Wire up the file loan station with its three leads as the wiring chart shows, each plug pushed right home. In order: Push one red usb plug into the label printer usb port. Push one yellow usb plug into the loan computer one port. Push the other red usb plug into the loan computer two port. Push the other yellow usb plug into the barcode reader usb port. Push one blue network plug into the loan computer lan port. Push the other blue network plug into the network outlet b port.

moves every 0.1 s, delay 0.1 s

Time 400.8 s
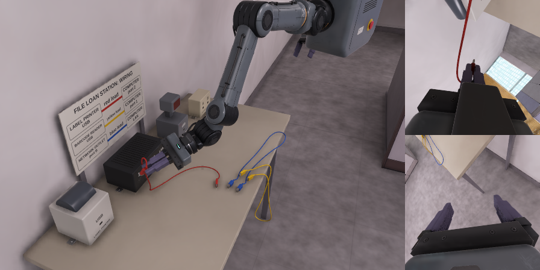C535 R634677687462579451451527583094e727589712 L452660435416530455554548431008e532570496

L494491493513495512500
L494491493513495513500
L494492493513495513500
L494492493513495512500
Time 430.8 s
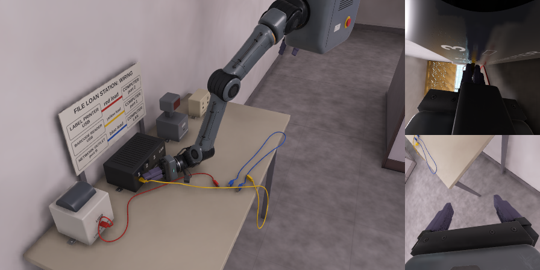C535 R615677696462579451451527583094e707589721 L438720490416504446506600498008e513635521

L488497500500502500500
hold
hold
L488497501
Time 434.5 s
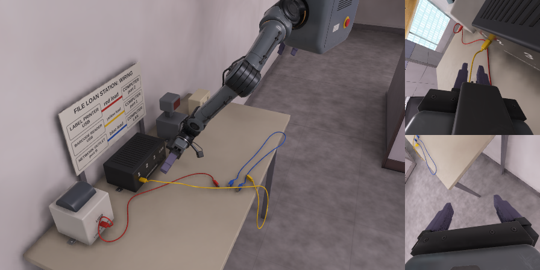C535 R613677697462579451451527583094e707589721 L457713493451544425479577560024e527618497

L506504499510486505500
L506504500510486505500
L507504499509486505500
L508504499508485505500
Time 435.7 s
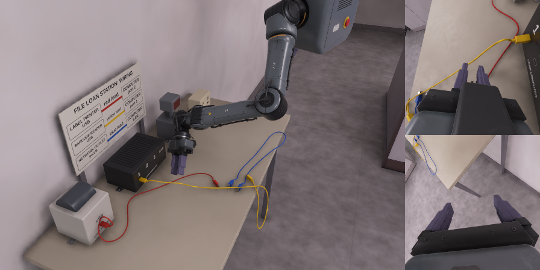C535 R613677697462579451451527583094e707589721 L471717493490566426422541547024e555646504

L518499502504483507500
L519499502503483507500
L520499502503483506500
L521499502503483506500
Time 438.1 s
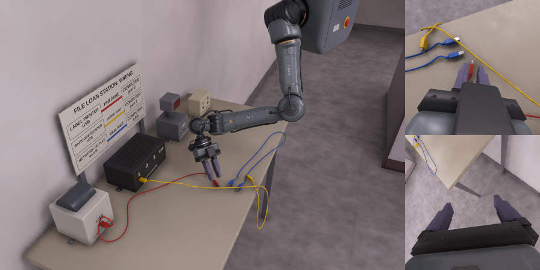C535 R613677697462579451451527583094e707590721 L508725494532578446414500449024e577658517

L500510499
L500505500
hold
hold
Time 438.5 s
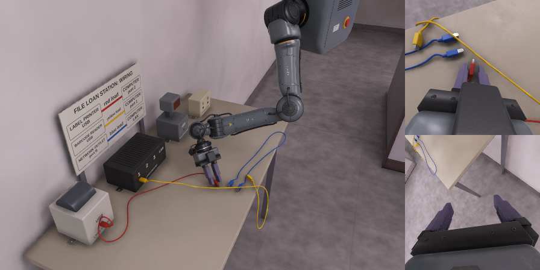C535 R613677697462579451451527583094e707589721 L508729494532578446414500449024e576659519

L500500500500500500476
hold
hold
hold
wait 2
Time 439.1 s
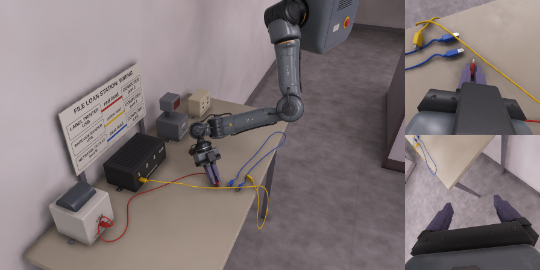C535 R613677697462579451451527583094e707590721 L508729494532578446414500449009e576659519

hold
hold
L496489498
L493479497501502501500
L493482496504508501500
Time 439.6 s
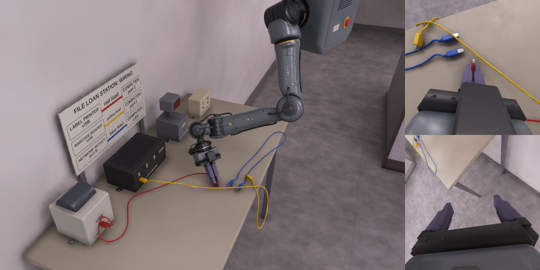C535 R613677697462579451451527583094e707590721 L507727494532578446414500449008e576659518

L496490496507514501500
L499495496508516502500
L498496496507516503500
L498496495506516503500
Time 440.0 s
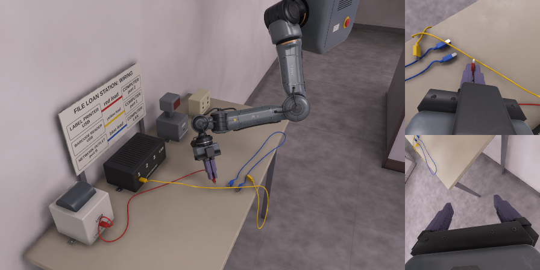C535 R613677697462579451451527583094e707590721 L505721492520584449406502465008e583660521

L498497495506517503500
L498498494505518504500
L498499494503517504500
L499499494502517503500
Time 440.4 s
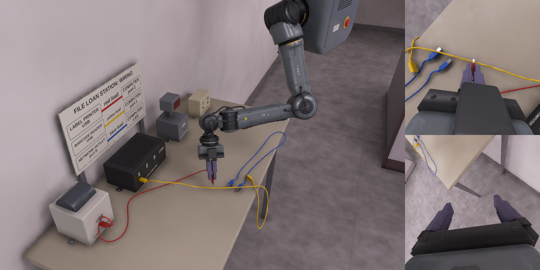C535 R613677697462579451451527583094e707590721 L504720489503589454400499491008e591663530

L498499494502518504500
L498501494501518504500e509505521
L498501495500517504500
L497500493498517504500
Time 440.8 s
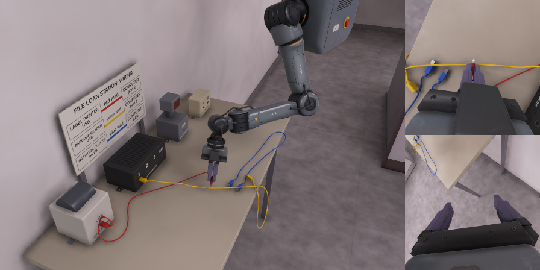C535 R613677697462579451451527583094e707590721 L503720487486590458402494518008e596665540

L496501495498517504500
L496501495497517504500
L495501496495517504500
L494500496494517504500
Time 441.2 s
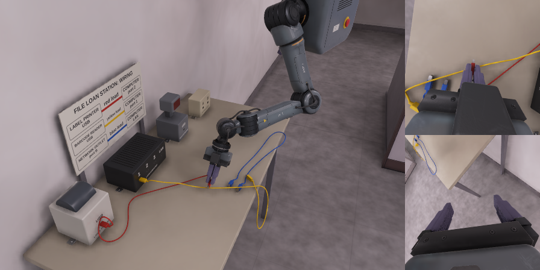C535 R613677697462579451451527583094e707590721 L502720484470587461411489544008e599665543

L493500497493517504500
L492501498492516503500
L491500498491515503500
L490499499490515503500
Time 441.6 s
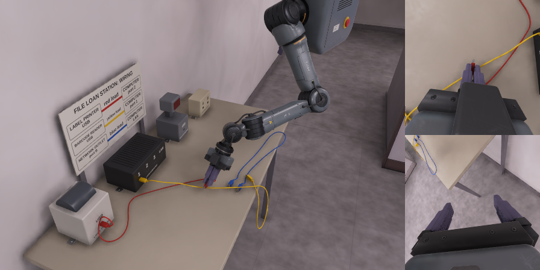C535 R613677697462579451451527583094e707590721 L498721483456581461426491566008e605661537

L489499500490514503500
L488499502489513503500
L487498503488513502500
L486498503487513502500
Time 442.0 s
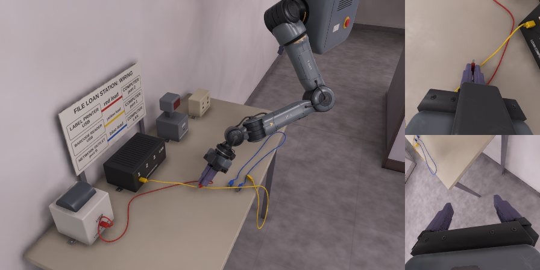C535 R613677697462579451451527583094e707590721 L493720483444572460442500582008e607658533

L486497503486512502500
L486497504486511501500
L485497505486511501500
L483496505485511501500
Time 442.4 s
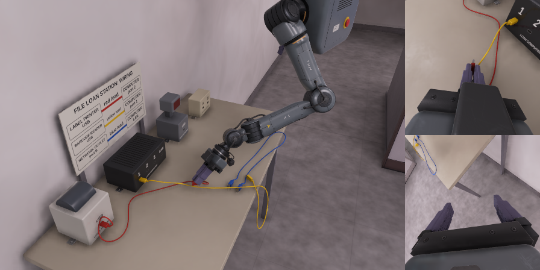C535 R613677697462579451451527583094e707590721 L487719485434562458459517590008e607657531

L483495506485510500500
L483496506485509500500
L483496507484508500500
L484495507484508500500
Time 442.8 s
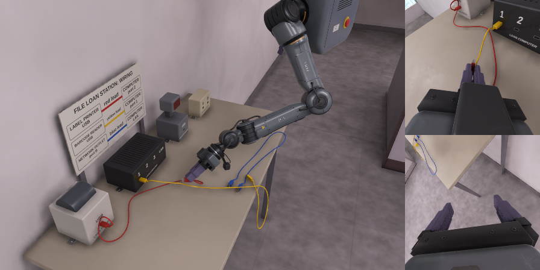C535 R613677697462579451451527583094e707590721 L480717487427552456473537589008e603658529

L484495507484508499500
L483495506484507499500
L483495507484507499500
L484495507483507498500
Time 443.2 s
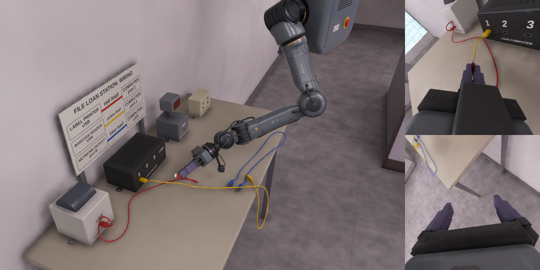C535 R613677697462579451451527583094e707590721 L472715490422541453484559579008e598659527

L485496506483506498500
L484496507483506499500
L484496507483506498500
L486496506483505498500
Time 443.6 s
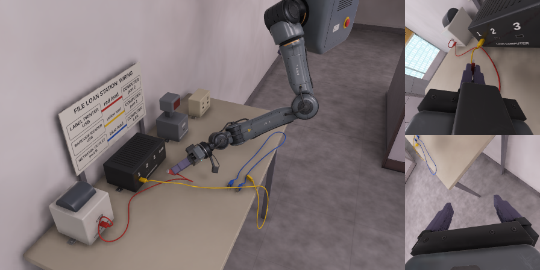C535 R613677697462579451451527583094e707590721 L465713494418530452492578562008e591661526

L486496506483505498500
L487497506483505497500
L487496506483505497500
L488497505483505498500
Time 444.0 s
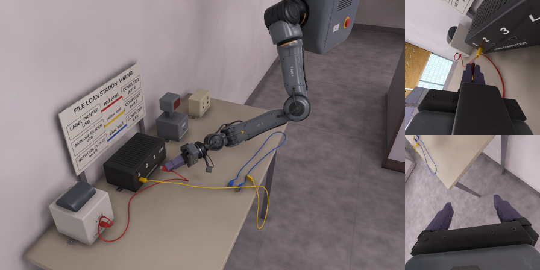C535 R613677697462579451451527583094e707590721 L459712496415520452500592539008e585662525

L489498504483504498500
L489498504483504497500
L490498504483504497500
L493499502486503498500
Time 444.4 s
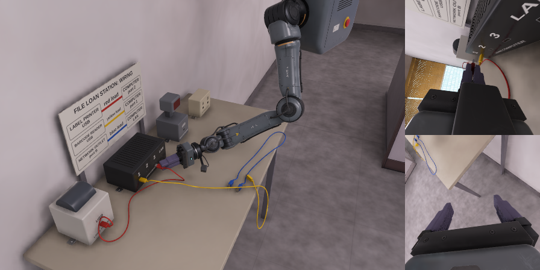C535 R613677697462579451451527583094e707590721 L454710498412511454505599513008e578663525

L496499501491502498500
L498500501495501499500
L499500500
hold
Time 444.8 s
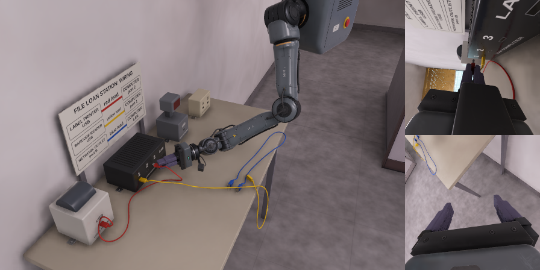C535 R613677697462579451451527583094e707590721 L452710499411506456508600497008e575663524

hold
hold
hold
L500508500
L498517501500500499500
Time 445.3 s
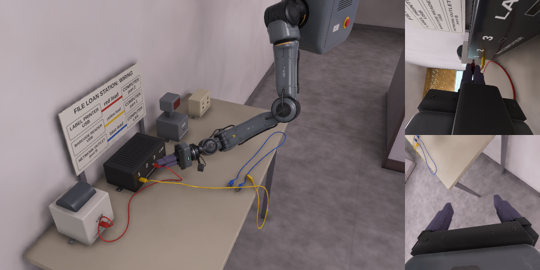C535 R613677697462579451451527583094e707590721 L451710499411506456508600497008e575663524

L495520503
L493518504
L492513504
L493508503500500499500
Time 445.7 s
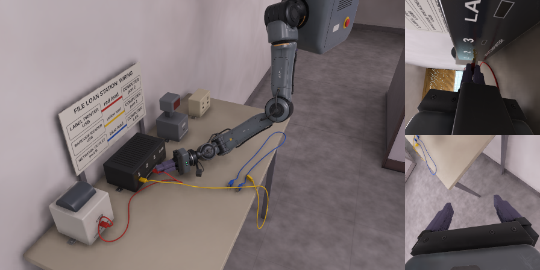C535 R613677697462579451451527583094e707590721 L449719500411506456508600497008e569666529

L494503502
L495501502
L496500502
L496500502
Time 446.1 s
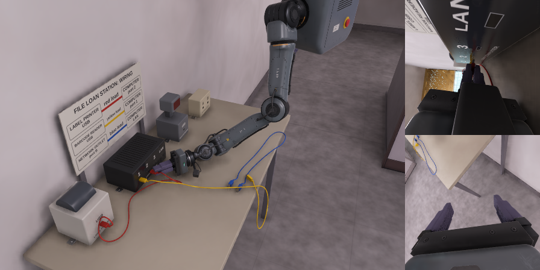C535 R613677697462579451451527583094e707590721 L447720501411507456509600497008e566667531

L495500502
L495499502500501501500
L495499503
L494498504500502501500
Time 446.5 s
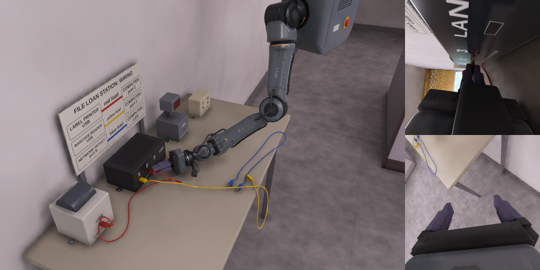C535 R613677696462579451451527583094e707590721 L445720502410506456509600497008e565667532

L493498505501502501500
L491497506501502502500
hold
hold
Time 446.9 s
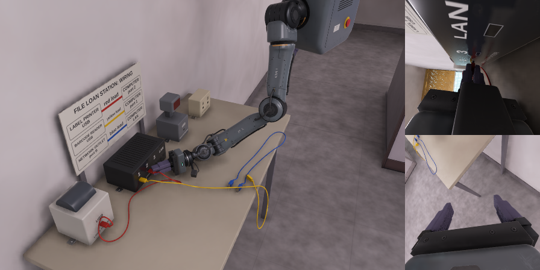C535 R614677696462579451451527583094e707590721 L445720502410506456508600497008e564667532

L491497506
L489497507
L487497508501503501500
L486497509501504501500
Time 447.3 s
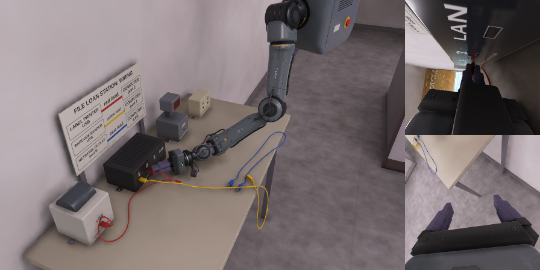C535 R614677696462579451451527583094e707590721 L445720502410505456507600497008e563667533

L485496510501504502500
L485496510
R497499502 L484496511501504502500
L483495512
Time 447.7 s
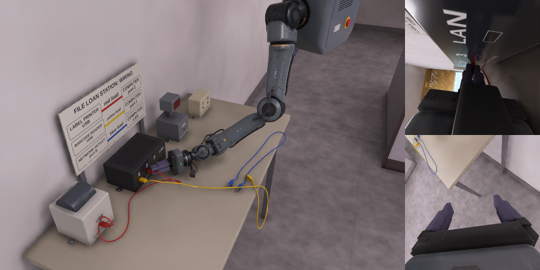C535 R614678696462579451451527583094e707590721 L444720503410505457507600498008e562667533

hold
L483496511
L485496510
L487496509
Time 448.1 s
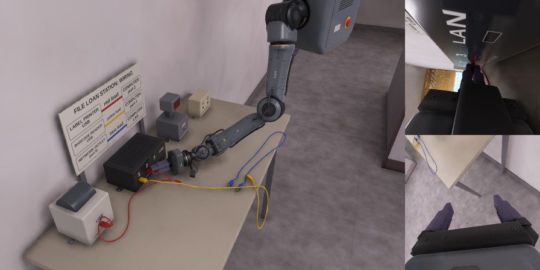C535 R614678696462579451451527583094e707590721 L444720503410504456506600498008e561668534

hold
hold
L494498505500502500500
L499500500500500500516
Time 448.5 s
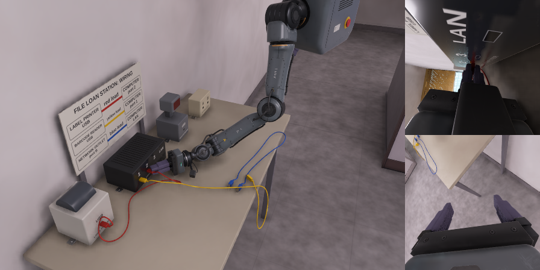C535 R614677696462579451451527583094e707590721 L444720503410505457506600498008e562667534

L501500500
L500500500
hold
hold
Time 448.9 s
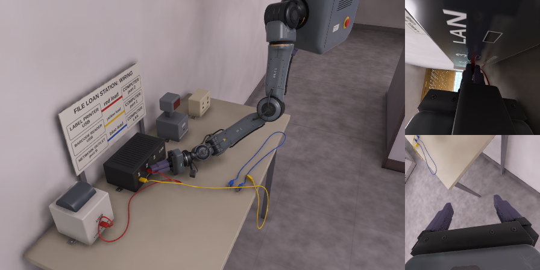C535 R613677697462579451451527583094e707590721 L444720503410505456506600498013e562667534

hold
L501500500
L507499503
L513497508
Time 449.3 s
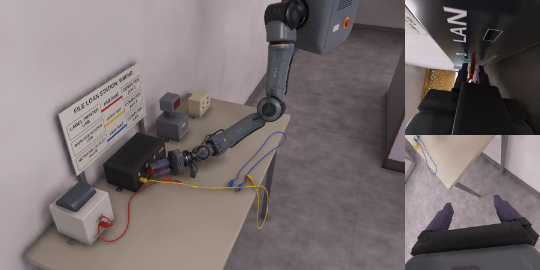C535 R613677697462579451451527583094e707590721 L444720503410505457506600498024e563667533

L520493510
L523488510
L522476506
L519468503
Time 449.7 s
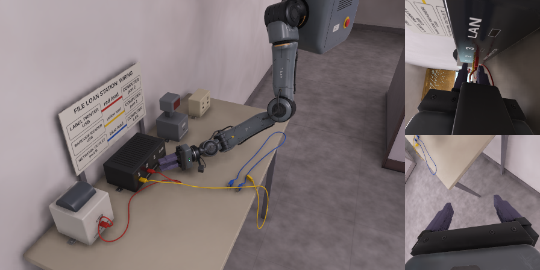C535 R613677697462579451451527583094e707590721 L453716507410505457507600498024e572666531

L511478500
hold
hold
L499500501
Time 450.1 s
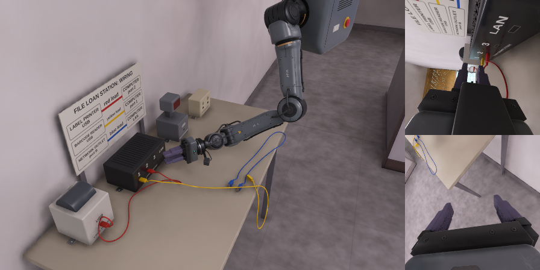C535 R613677697462579451451527583094e707590721 L457708507410505457506600498024e581663525

B499499501
B496494510
B491483526
B485472542
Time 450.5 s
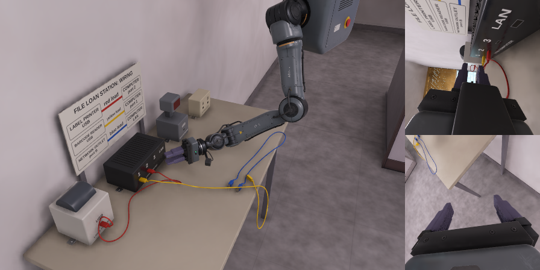C535 R613677697463578450449527581094e707590722 L461708504411504455506600498024e582663525

B481463555
B479458562
B479458562
B480462557
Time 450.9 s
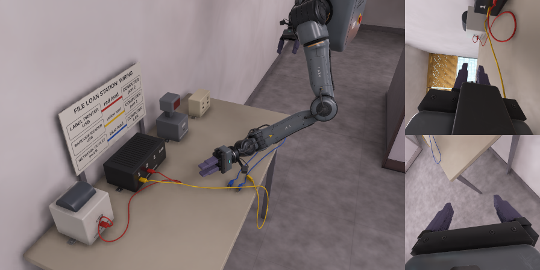C535 R615677702472579445435527571094e703590741 L498708486420505440507600499024e611663527

B484470546
B489480531
B495492514
hold
